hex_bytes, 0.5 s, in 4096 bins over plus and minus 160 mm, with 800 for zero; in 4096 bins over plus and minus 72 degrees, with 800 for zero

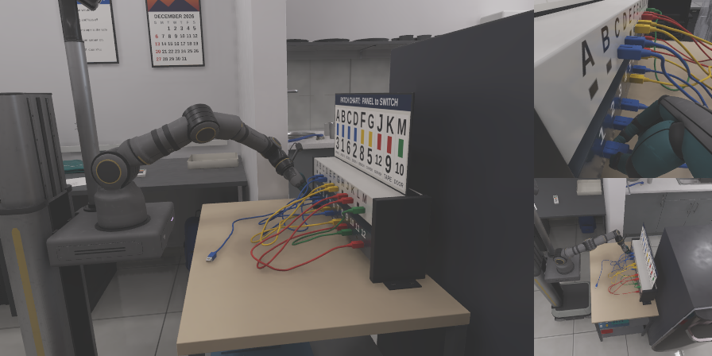R 142 327 1129, 68 73 10, -1 15 -99, 0, tips 7 32 103, 13 51 106, 6 37 54. Base. Camera 394, -1 23 97, 100 3 0

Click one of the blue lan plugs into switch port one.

7E28077E680380980BFFF79974789F7BF8CF8CA800800800800800800
